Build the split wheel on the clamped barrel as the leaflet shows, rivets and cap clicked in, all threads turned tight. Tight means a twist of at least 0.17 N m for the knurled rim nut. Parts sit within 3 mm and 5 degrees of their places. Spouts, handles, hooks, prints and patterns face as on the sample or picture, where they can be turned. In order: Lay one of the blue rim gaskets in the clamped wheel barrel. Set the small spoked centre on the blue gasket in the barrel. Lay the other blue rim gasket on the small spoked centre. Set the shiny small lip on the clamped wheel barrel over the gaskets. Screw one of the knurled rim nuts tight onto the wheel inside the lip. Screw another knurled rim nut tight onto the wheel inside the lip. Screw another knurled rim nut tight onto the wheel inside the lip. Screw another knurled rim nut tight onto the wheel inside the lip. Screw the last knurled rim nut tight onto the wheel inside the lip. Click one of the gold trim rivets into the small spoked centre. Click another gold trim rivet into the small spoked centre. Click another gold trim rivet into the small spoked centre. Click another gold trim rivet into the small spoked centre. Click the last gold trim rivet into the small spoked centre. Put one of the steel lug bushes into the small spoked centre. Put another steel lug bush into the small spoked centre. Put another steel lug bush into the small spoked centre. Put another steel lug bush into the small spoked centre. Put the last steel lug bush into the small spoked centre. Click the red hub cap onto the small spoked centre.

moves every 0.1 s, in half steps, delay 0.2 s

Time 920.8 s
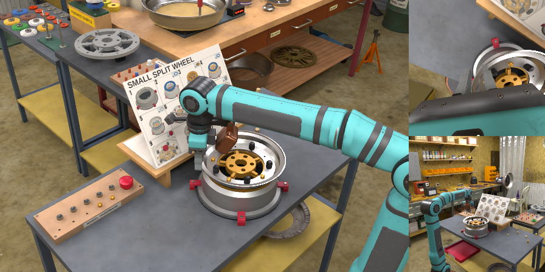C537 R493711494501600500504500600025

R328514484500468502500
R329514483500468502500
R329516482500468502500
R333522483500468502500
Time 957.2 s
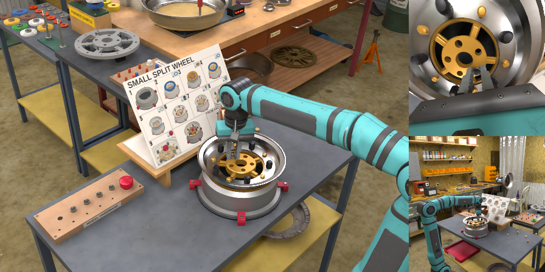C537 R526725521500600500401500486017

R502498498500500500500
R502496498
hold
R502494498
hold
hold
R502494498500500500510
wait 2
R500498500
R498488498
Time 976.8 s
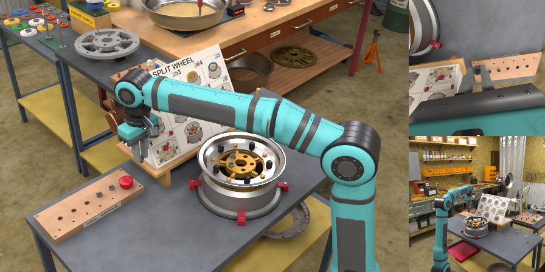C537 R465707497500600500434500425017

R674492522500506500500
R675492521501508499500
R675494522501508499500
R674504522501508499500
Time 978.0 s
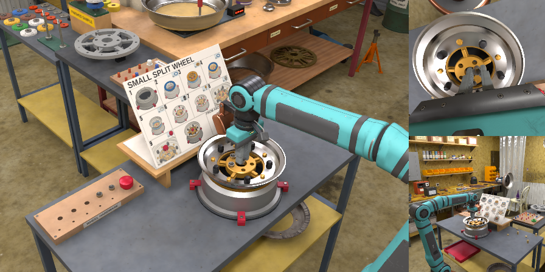C537 R533718506500600500427500432017

hold
hold
hold
hold
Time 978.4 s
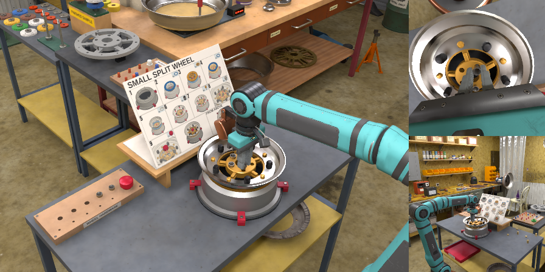C537 R534720506500600500427500432017

R500502500
R500504500
R501510499
R500512497
R500512497
R501514499
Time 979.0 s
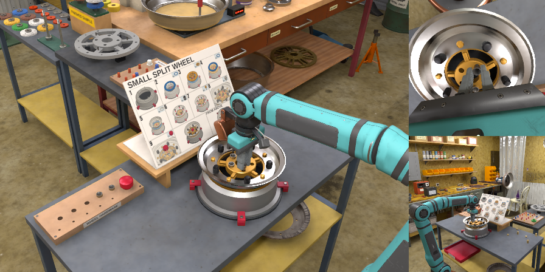C537 R534722507500600500427500432017

R501516499500500500490
R501518499
R501518499
R501522499500500500500
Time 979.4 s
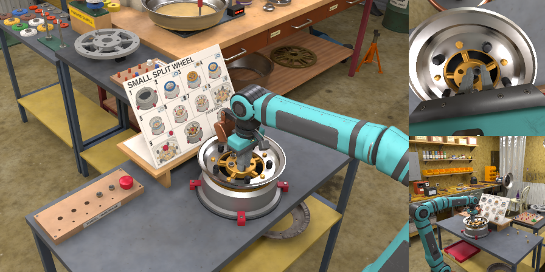C537 R533723506500600500427500432017

R501524499
R501528499
R501530499
R501532499
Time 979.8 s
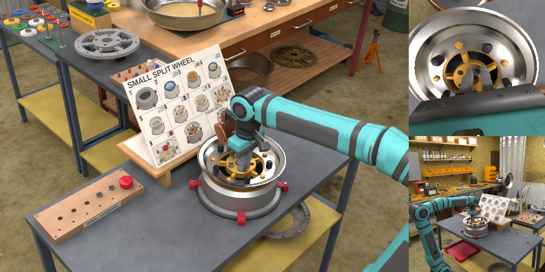C537 R534724506500600500427500432017

R501534499
R501538499
R500498500500500500500
R500498500
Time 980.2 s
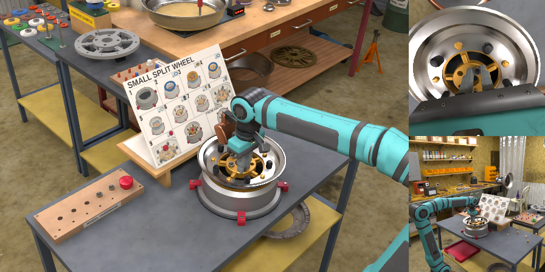C537 R534725506499600501427500432018

hold
R500498500500500500500
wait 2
R501496499
R501494499
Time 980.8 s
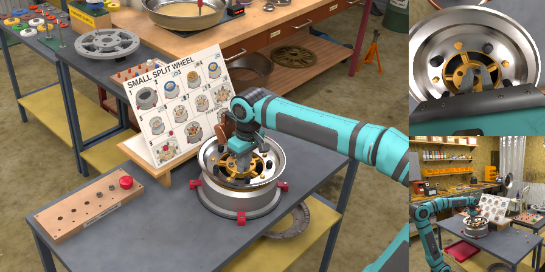C537 R534725506500600500427500432017

hold
hold
R501498499
hold
hold
hold
R501498499500500500510
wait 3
R501496499
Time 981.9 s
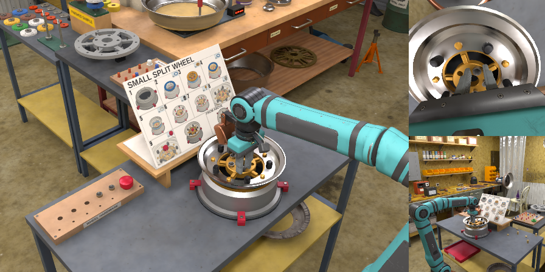C537 R534725506500600500427500432027

R499480499
R494456497
R479432494
R459418489500498500500
R424426484500494500500
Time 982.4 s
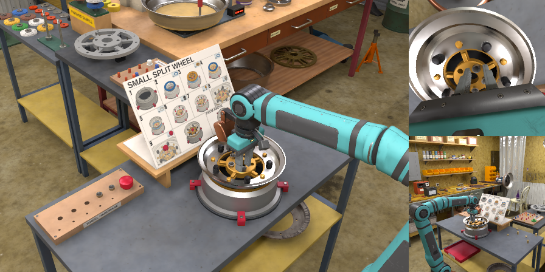C537 R533721506500600500427500432027

R395444478500490500500
R366472472500486500500
R350492468500484500500
R342506468500484500500
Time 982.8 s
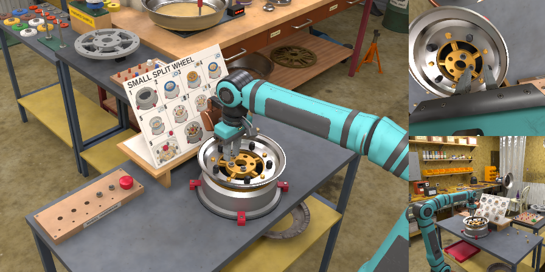C537 R518710503500600500430500429027

R340512470499484501503
R338514476499484501500
R338514481498484501500
R338514485498482501500
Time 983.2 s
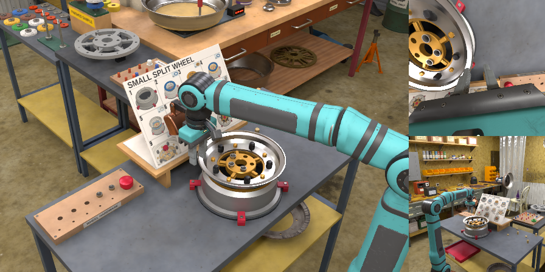C537 R492711499500600500437500423030

R339514489498482501500
R338514493500482503500
R338514496501484502500
R340516501501484502500
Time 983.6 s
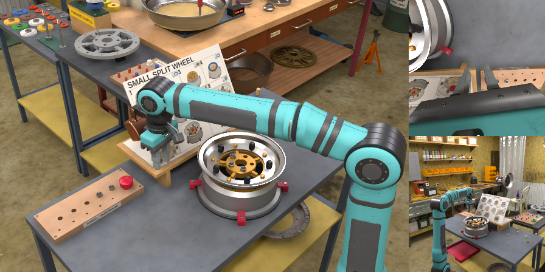C537 R469713497501600500444500417030

R341518503500484500500
R353532507498484501500
R366548508498484501500
R393572508499486503500
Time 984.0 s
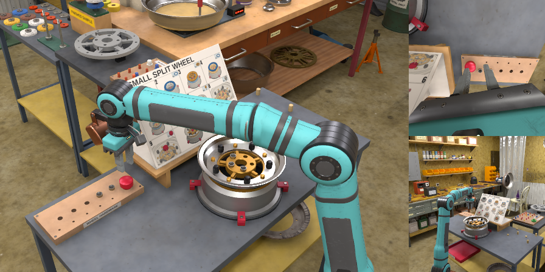C537 R440717497501600500452501412030

R420590505501488502500
R450594502501492502500
R476584500
R491556500
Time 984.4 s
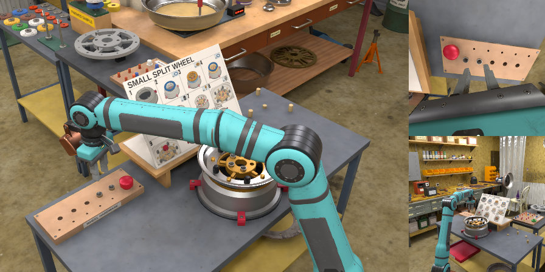C537 R424730499500600500459500409030

hold
hold
hold
hold
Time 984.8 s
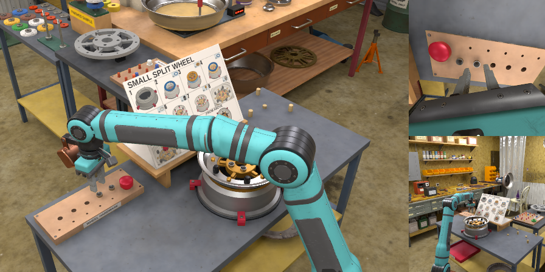C537 R423737499500600500459500409030

R502508499
R502520499
R502532499
R503536501
R503536501
R504534500
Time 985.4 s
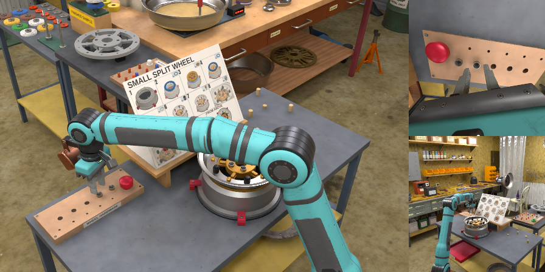C537 R423741499500600500459500409030

R504522498
hold
hold
R502498499
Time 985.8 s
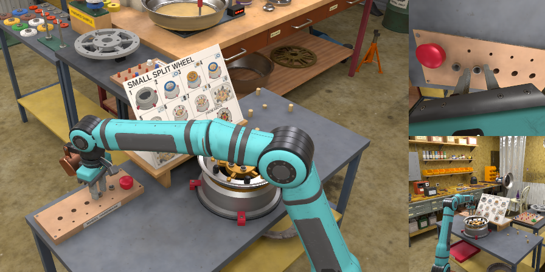C537 R423746499500600500459500409030

R502498499500498500483
hold
hold
hold
hold
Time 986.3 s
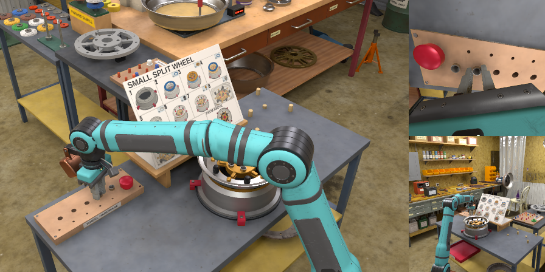C537 R423747499500600500460500408018

R502496499500502500494
hold
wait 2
R502478499
R504458498
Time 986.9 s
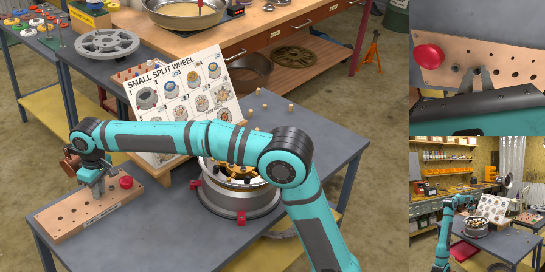C537 R423747499500600500459500409018

R504426500
R508400499
R518374501500502500500
R532358499500504500500
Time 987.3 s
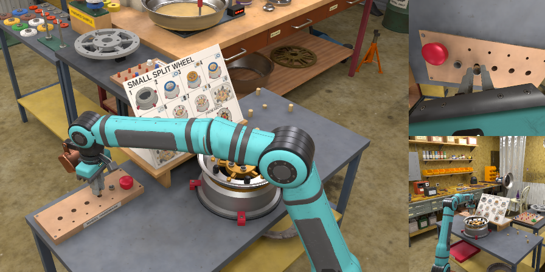C537 R423738499500600500459500409018

R555358500500506500500
R574368499500508500500
R598390498500508500500
R619412498500508500500
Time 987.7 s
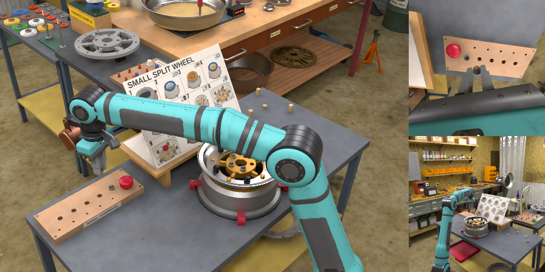C537 R430716499500600500457500410018

R640436500500508500500
R653456501500508500500
R659470503500508500500
R664478505500508500500
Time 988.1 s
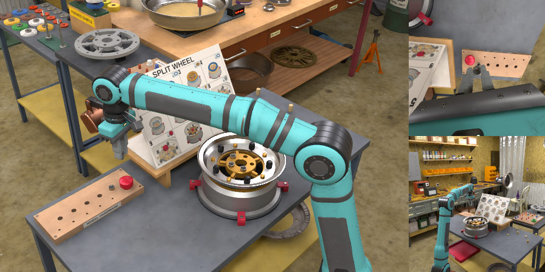C537 R447705499500600500453500412018

R663484511500508500500
R665488515
R663492518502506499500
R664496521502508499500
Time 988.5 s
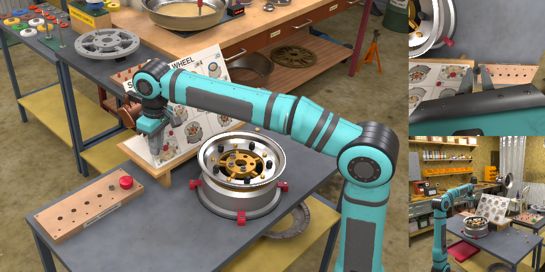C537 R476702500499600500449499414018

R664500525501508497500
R663504529499508498500
R662506532499508498500
R660510534502508499500
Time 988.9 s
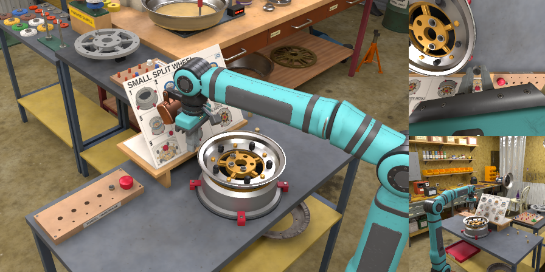C537 R499702504499600500446500416018

R657520535502508499500
R650534535502508499500
R627558531
R599578525502506499500
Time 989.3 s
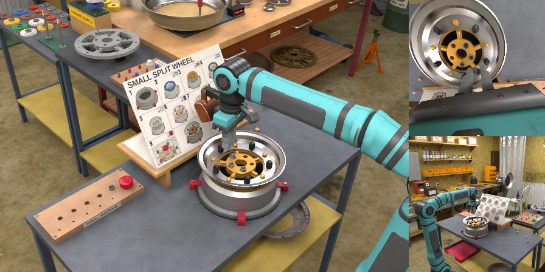C537 R527705510499600500442499419018

R563584516
R536574508
R515548504
hold
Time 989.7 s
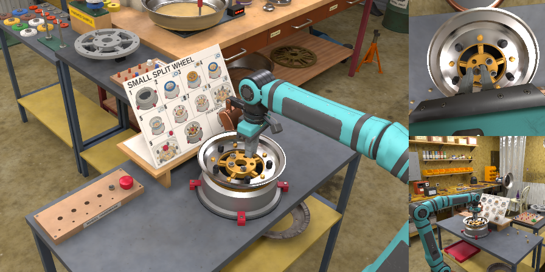C537 R540718513500600500440500420018

R502506499
hold
hold
hold
hold
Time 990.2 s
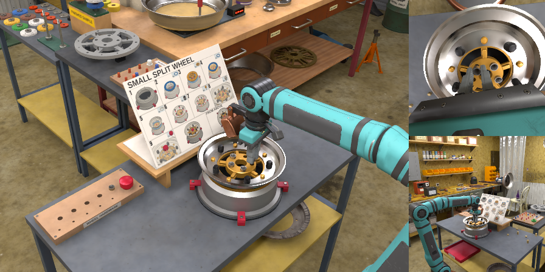C537 R541721513500600500440500420018

R502500499
R500502500
R500506500
R500510500
R502512499
R503514498
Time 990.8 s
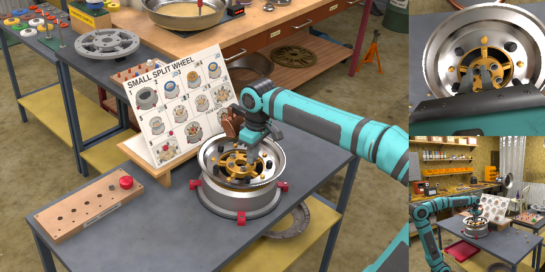C537 R541722514500600500440500420018

R503514498500500500490
R502516499
R502516499
R502520499
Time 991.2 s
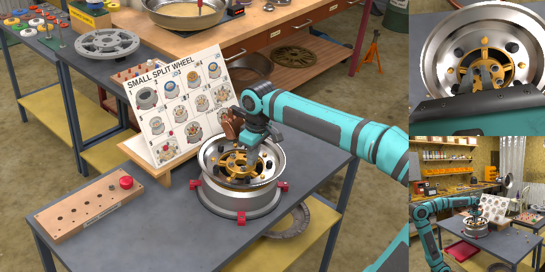C537 R541723513500600500440500420017

R502522499
R502526499
R502526499
R502526499
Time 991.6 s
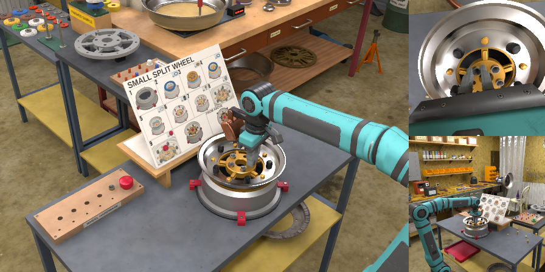C537 R541725513500600500440500420017

R502532499
R502536499
R502542499
R500498500
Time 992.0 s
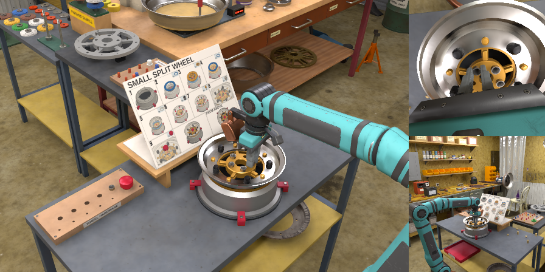C537 R541725513499600501440500420017

hold
hold
hold
hold
hold
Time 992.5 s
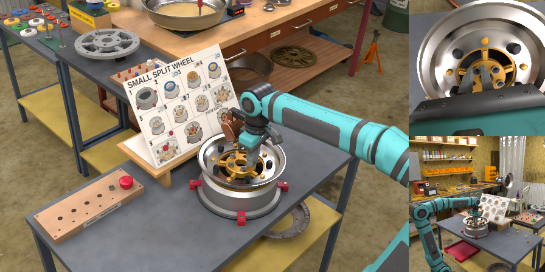C537 R541725513500600500440500420017

R502498499
R502496499
hold
hold
R502496499500500500510
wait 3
R499486498
R495464496
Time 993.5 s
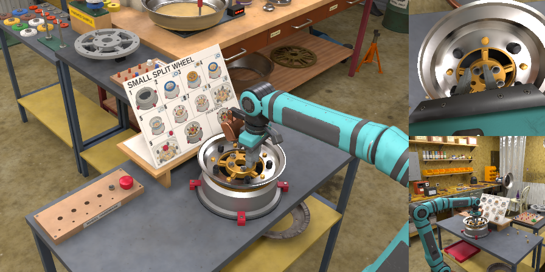C537 R541724513500600500440500420027

R480442493
R460426487500498500500
R430428480500494500500
R398440471500490500500
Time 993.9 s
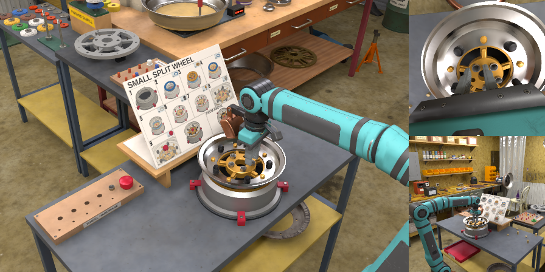C537 R539719513500600500440500420027

R369462465500486500500
R350482460500484500500
R342498458500484500500
R338508458498482501500
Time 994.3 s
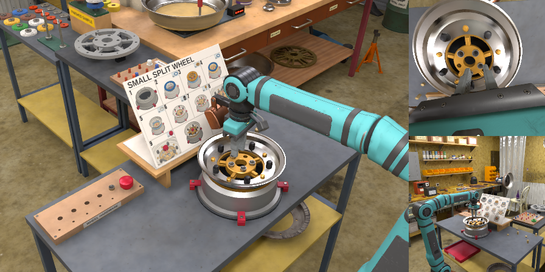C537 R523710509500600500444500417027

R339512461499482503500
R338514466499482503500
R337514469499482503503
R336514475498482501500
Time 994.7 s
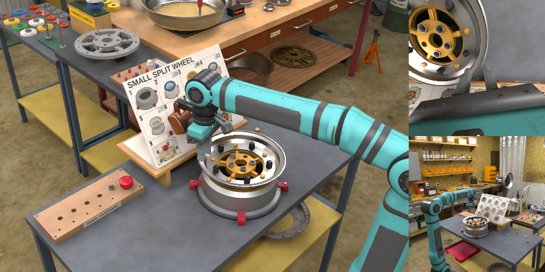C537 R497711503501600500453500412027

R336516483498480501500
R336516492500480500500
R337514505501482502500
R339514518501482502500
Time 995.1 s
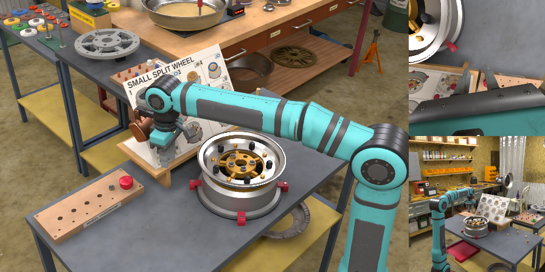C537 R470713499501600500462500407030

R351522529499482503500
R369536536499484503500
R395560534501486502500
R425586529501488502500
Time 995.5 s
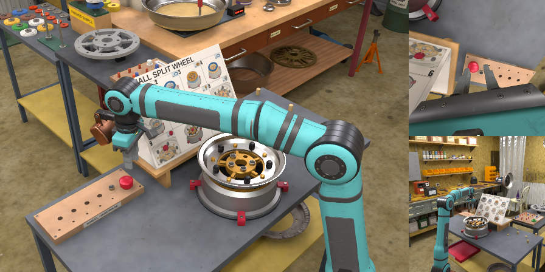C537 R447716501501600500471500404030

R453598519501490502500
R476594510500492500500
R491568504
R498538500
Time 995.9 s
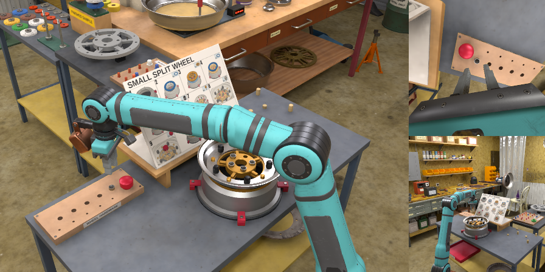C537 R432730506500600500478500402030

R500514500500500502500
hold
hold
R504496499
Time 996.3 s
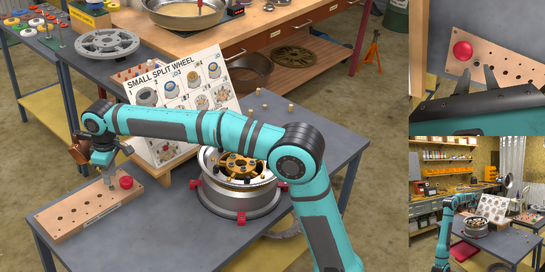C537 R431737507500600500480500402030

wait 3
R504496499
hold
hold
R502508500
R502520500
R502532500
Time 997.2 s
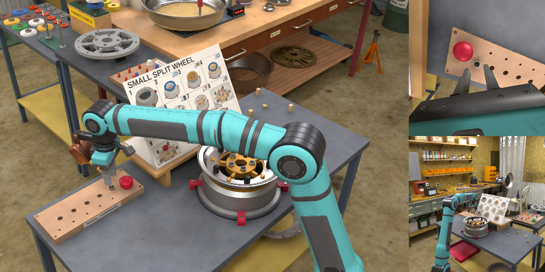C537 R431737507500600500480500402030

R504536499
R504536499
R504532499
R502522500
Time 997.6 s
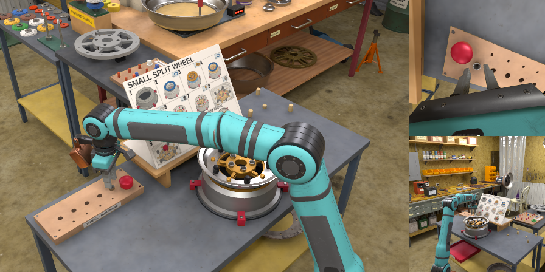C537 R431741507500600500480500402030

hold
hold
hold
R502498500500500500483
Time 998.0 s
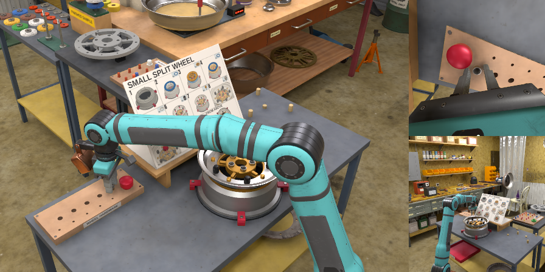C537 R431746507500600500480500402030

hold
hold
hold
hold
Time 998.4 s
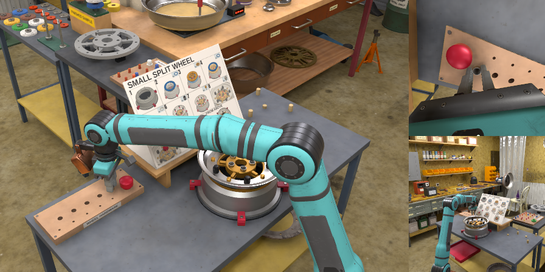C537 R431746507500600500480500402018

R502496500500500500493
R502496500500500500504
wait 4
R504478497
R504456497
R504420497
R506392499500502500500
